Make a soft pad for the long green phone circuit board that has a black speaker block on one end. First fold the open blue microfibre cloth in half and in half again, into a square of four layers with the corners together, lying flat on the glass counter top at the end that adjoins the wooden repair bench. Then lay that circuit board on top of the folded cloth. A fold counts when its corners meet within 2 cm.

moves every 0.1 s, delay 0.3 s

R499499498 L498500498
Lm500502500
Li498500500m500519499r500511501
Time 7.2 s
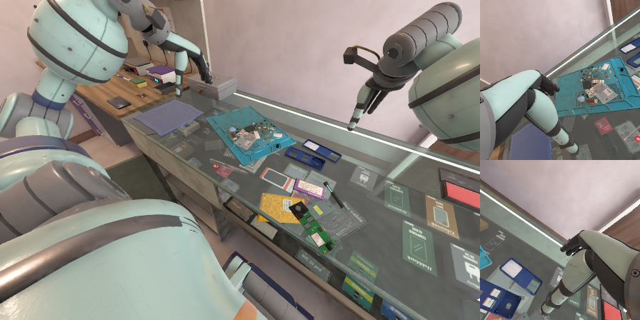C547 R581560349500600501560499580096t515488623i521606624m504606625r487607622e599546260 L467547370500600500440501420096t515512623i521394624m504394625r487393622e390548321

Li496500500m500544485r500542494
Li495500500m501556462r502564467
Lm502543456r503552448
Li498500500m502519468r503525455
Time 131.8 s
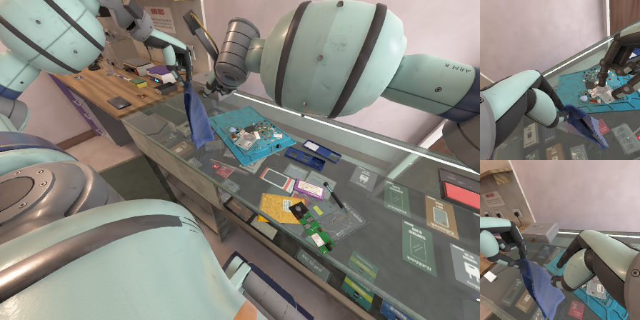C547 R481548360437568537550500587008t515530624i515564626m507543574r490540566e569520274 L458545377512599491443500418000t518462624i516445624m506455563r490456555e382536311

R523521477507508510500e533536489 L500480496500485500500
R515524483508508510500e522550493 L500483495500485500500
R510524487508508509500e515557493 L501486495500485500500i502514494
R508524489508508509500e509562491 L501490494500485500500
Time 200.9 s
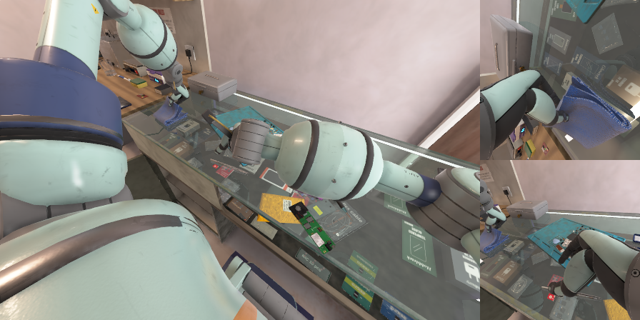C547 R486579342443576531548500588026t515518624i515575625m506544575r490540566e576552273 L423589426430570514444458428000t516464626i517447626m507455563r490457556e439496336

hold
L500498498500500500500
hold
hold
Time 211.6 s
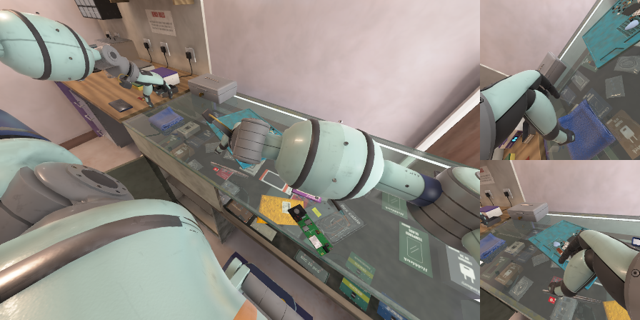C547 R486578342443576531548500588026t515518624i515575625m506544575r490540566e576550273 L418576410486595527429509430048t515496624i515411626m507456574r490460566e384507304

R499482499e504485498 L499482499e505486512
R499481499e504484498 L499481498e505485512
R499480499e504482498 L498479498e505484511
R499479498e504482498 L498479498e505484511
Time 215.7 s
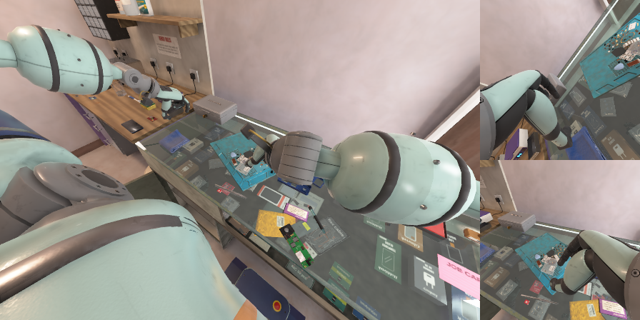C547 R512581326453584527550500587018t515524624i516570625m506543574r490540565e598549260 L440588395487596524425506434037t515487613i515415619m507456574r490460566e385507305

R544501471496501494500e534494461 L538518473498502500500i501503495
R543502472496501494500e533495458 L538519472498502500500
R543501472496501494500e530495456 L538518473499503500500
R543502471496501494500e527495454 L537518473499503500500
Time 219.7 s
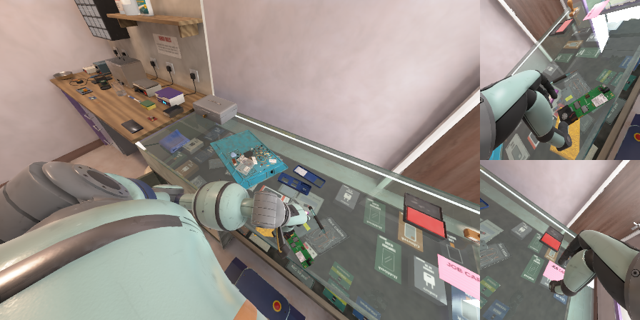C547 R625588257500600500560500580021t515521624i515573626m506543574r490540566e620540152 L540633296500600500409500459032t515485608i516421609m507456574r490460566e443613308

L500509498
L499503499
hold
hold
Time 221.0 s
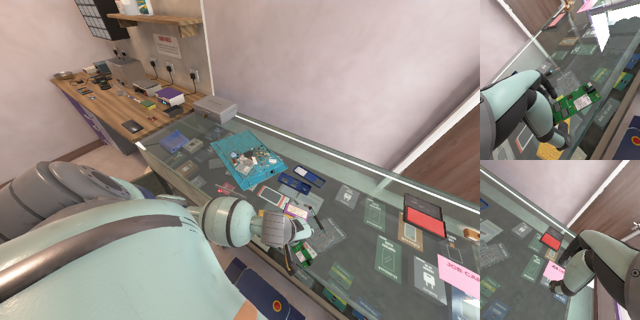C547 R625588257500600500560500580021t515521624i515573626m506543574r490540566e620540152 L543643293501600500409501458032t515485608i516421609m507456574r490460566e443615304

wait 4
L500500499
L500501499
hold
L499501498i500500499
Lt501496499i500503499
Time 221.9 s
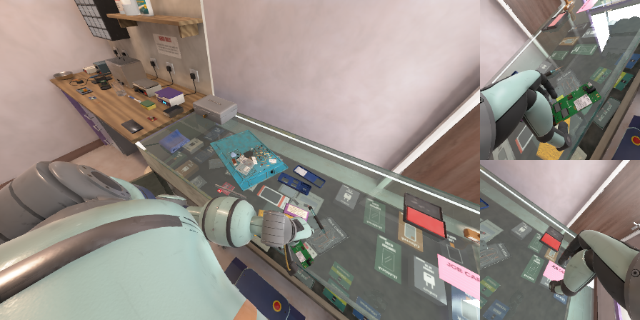C547 R625588257500600500560500580021t515521624i515573626m506543574r490540566e620540152 L544643293500600500409500458032t515485608i516421609m507456574r490460566e443615304

Lt501495499i500505499
hold
L499500499t501496500i501505500
Lt501496500i501505500
L499500499i501505500
Li500505500
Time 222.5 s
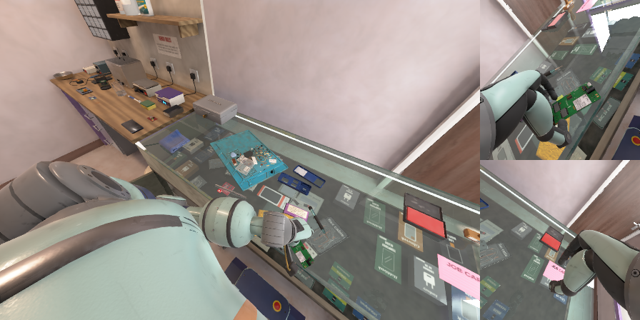C547 R625588257500600500560500580021t515521624i515573626m506543574r490540566e620540152 L543643293500600500409500458025t516481607i516425608m507456574r490460566e443615304

Lt499500499i500502499
L499501499t499498498i500504498m500500497r500500497
hold
Lt500495499i501505499m500500497r500500497
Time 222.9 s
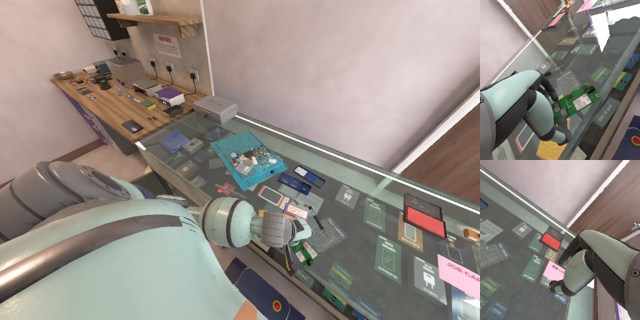C547 R625588257500600500560500580021t515521624i515573626m506543574r490540566e620540152 L543643293500600500409500458022t517480607i517429608m507456574r490460566e443615304

L499501499m500500497r500500497
Lm500500497r500500497
Lm500500497
Lm500500497r500499497
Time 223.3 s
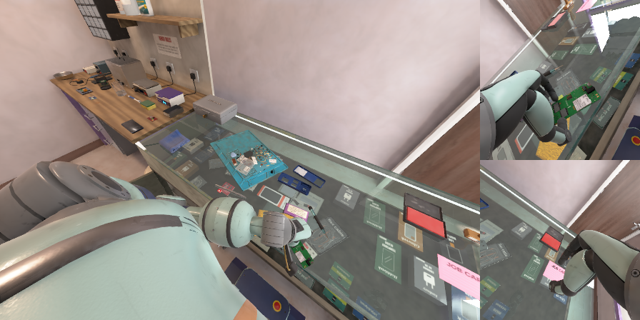C547 R625588257500600500560500580021t515521624i515573626m506543574r490540566e620540152 L543643293500600500409500458022t517480607i517429607m507456571r490460563e443615304

hold
Lm500500497
Lr500499499
hold
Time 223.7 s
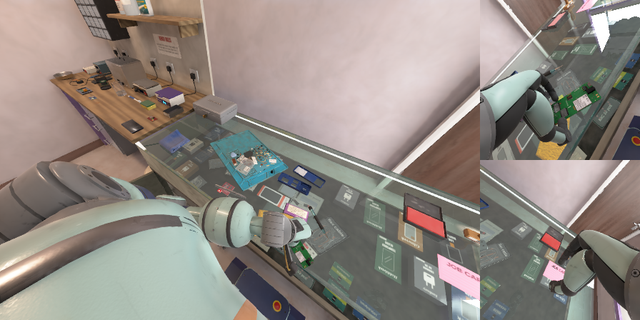C547 R625588257500600500560500580021t515521624i515573626m506543574r490540566e620540152 L543643293500600500409500458022t517480607i517429608m507456567r490459558e443615304

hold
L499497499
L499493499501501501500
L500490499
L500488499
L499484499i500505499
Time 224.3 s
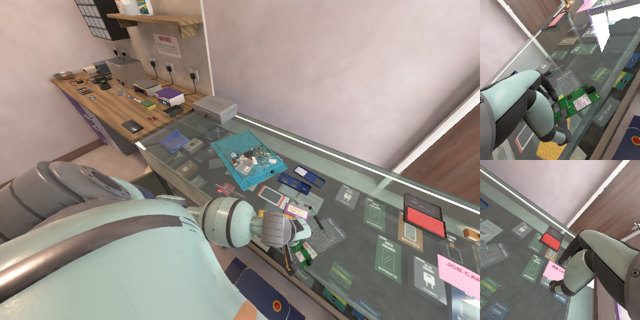C547 R625588257500600500560500580021t515521624i515573626m506543574r490540566e620540152 L543642293500600500409500458021t517479607i517430608m507456565r490458558e443615304

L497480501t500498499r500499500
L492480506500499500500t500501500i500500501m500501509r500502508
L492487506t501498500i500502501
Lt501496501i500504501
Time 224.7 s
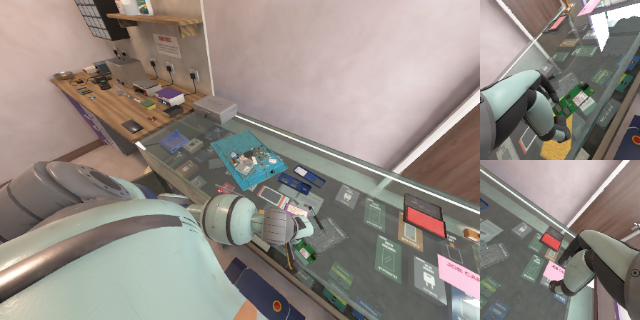C547 R625588257500600500560500580021t515521624i515573626m506543574r490540566e620540152 L543637293500600500409500458015t517475606i518435607m507456565r490458558e445614306

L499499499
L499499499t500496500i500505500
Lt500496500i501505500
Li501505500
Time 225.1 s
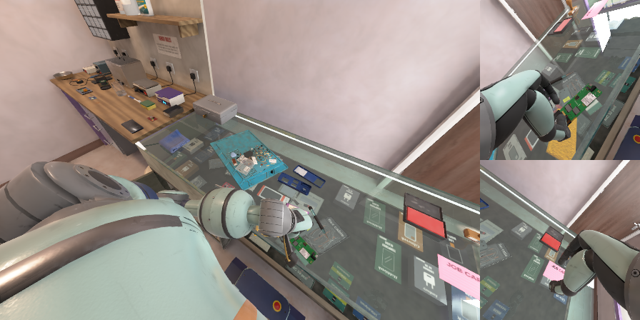C547 R625588257500600500560500580021t515521624i515573626m506543574r490540566e620540152 L541632295500600500410500457010t517472606i518437608m507457574r490460565e445613307

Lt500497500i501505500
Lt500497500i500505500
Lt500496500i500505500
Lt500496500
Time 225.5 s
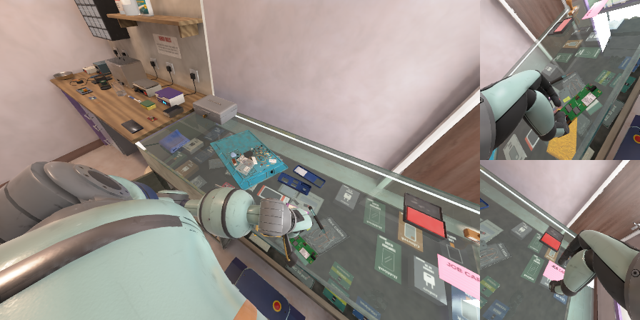C547 R625588257500600500560500580021t515521624i515573626m506543574r490540566e620540152 L541632295500600500410500457003t517468606i519443608m507457574r490460566e444613307

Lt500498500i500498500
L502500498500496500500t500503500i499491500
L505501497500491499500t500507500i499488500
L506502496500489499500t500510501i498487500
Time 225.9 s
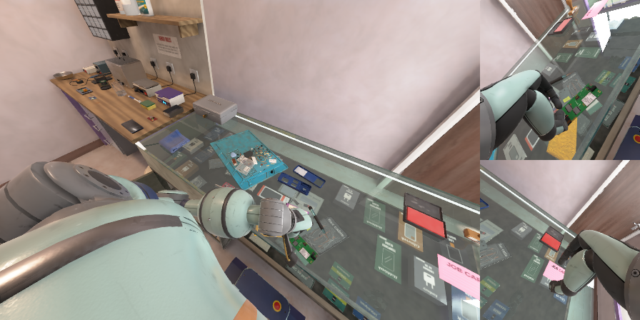C547 R625588257500600500560500580021t515521624i515573626m506543574r490540566e620540152 L541632295500600500410500457000t517464607i519448608m507457574r490460566e444613307

L506503497500489500500t499510499i498488499
L505504497500490500500t499510499i498489500
L504506497500492500500t498511501i499489500
L502507498t499510503i499491502
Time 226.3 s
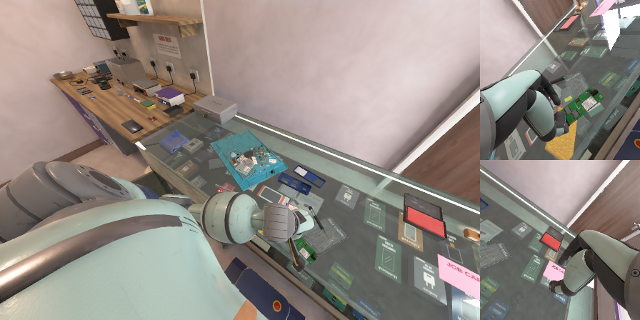C547 R625588257500600500560500580021t515521624i515573626m506543574r490540566e620540152 L543633294500600500416500446010t517471607i517434608m507457574r490460566e449616303

L500507499
L499508499
L499509499
L499509499
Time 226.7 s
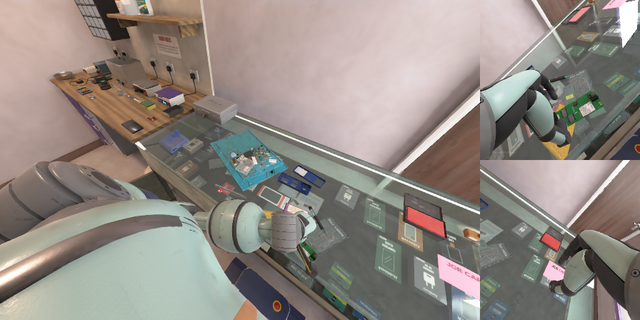C547 R625588257500600500560500580021t515521624i515573626m506543574r490540566e620540152 L545635294500600500421500439029t516484608i516422609m507457574r490460566e450618300

L499508499
L499505499
hold
hold
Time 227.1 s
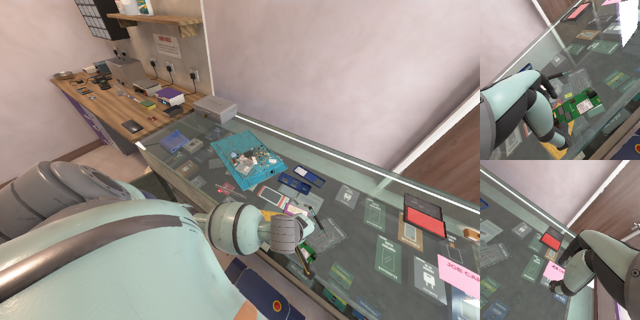C547 R625588257500600500560500580021t515521624i515573626m506543574r490540566e620540152 L545639294500600500421500439032t516485609i516420610m507457574r490460566e448618299

L499500498
L500501498
L500503499500499501500
L499504499
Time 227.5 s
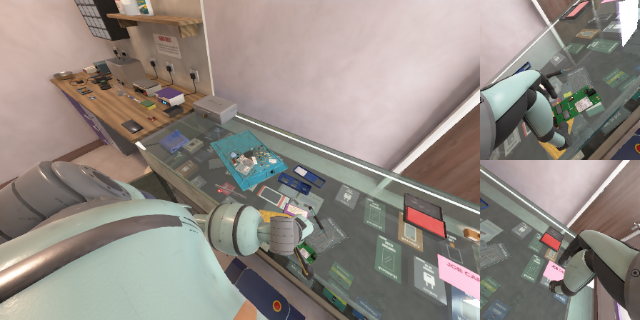C547 R625588257500600500560500580021t515521624i515573626m506543574r490540566e620540152 L545641294500600500421500439032t516486609i516420610m507457574r490460566e448618299

L499505499
L499505499
L499504499
L499499499
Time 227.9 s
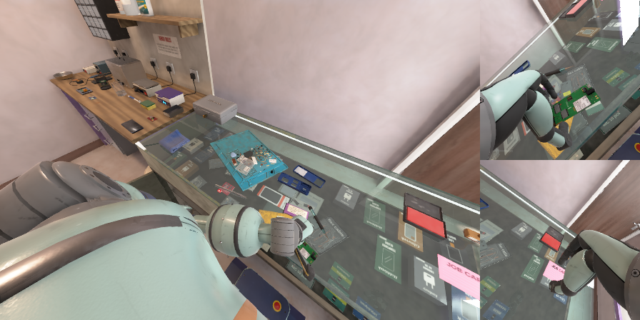C547 R625588257500600500560500580021t515521624i515573626m506543574r490540566e620540152 L545642294500600500422499438032t516486609i516420610m507457574r490460566e448618298

Lt500501500
hold
hold
hold
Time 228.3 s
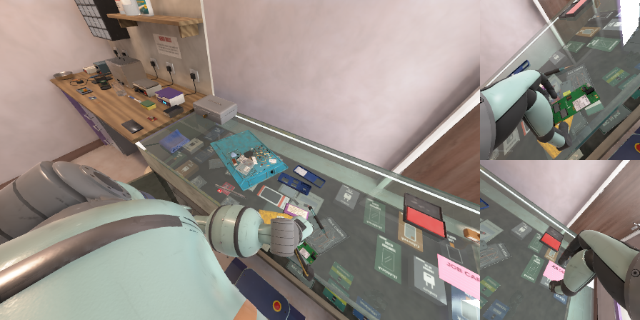C547 R625588257500600500560500580021t515521624i515573626m506543574r490540566e620540152 L545642294500600500422499438032t516486609i516420610m507457574r490460566e448618298

Li499500500
hold
L499500499501501499500
L499501499
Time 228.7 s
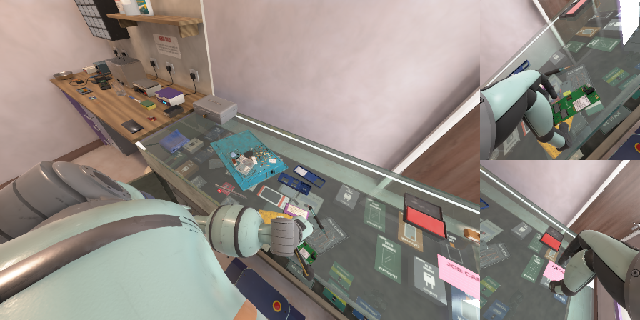C547 R625588257500600500560500580021t515521624i515573626m506543574r490540566e620540152 L545642294500600500422499438033t516486609i515420610m507457574r490460566e448618298

hold
L499502498t500497498i500503498
Lt501494498i501505498
L499501499
Lt501495500i501504500
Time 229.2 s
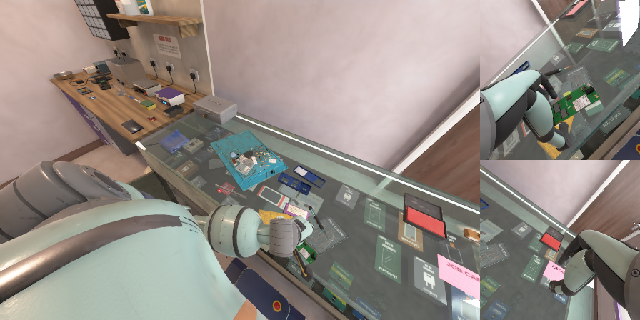C547 R625588257500600500560500580021t515521624i515573626m506543574r490540566e620540152 L545643294501600501421501439033t516486608i515420609m507457574r490460566e447618298

Lt500496500i500505500
L499500499i500505500
Li500505500
Lt500502500i500501500
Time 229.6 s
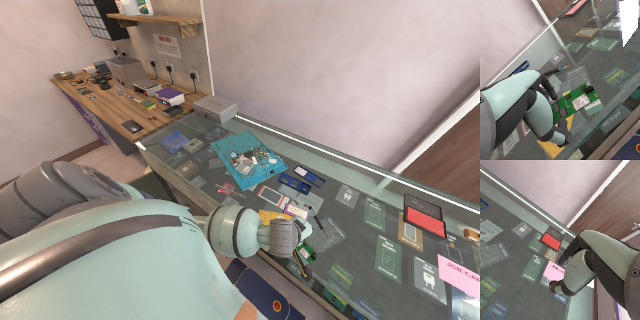C547 R625588257500600500560500580021t515521624i515573626m506543574r490540566e620540152 L545643294500600500421501439024t517480607i517426608m507457574r490460566e447618298

Lt500499499i501503499m500500499r500499499
L499501499t500497499m500500497r500500497
Lt500496499i501505499
L499501499t500496499m500500497r500500497
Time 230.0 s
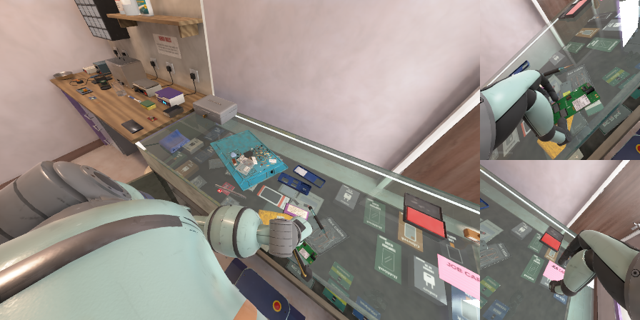C547 R625588257500600500560500580021t515521624i515573626m506543574r490540566e620540152 L545643294501600500421501439022t516480607i517429608m507457574r490460566e447618298

Lm500500497r500500497
Lm500500497
Lm500500497r500500497
hold
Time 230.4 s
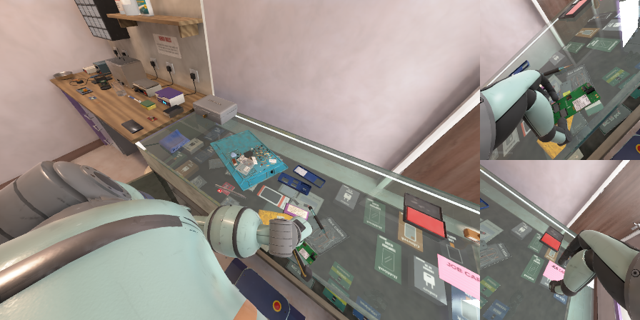C547 R625588257500600500560500580021t515521624i515573626m506543574r490540566e620540152 L545643294501600500421501439022t517480607i517429608m507457570r490460562e447618298

Lm500500497r500499498
hold
hold
L499499499500500501500m500499499r500499499
L500496499
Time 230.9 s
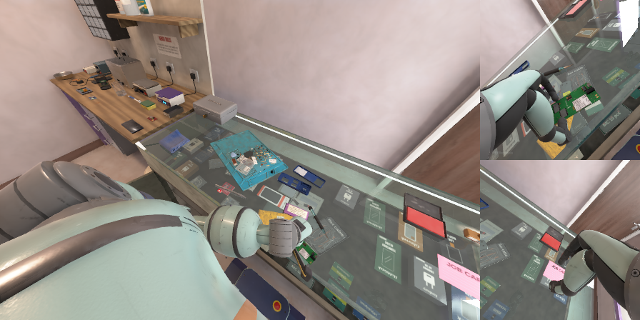C547 R625588257500600500560500580021t515521624i515573626m506543574r490540566e620540152 L545643294501600500421501439022t517480607i517429608m507457566r490459558e447618298

L500493499
L500491499500499500500
L499491499
L499490498500500500500
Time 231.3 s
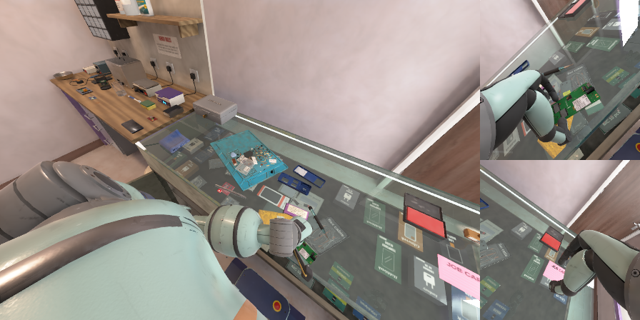C547 R625588257500600500560500580021t515521624i515573626m506543574r490540566e620540152 L545642294500600500421500439021t517479607i517430608m507456565r490458557e448618298

L499490499
L500491499
L500494499
hold
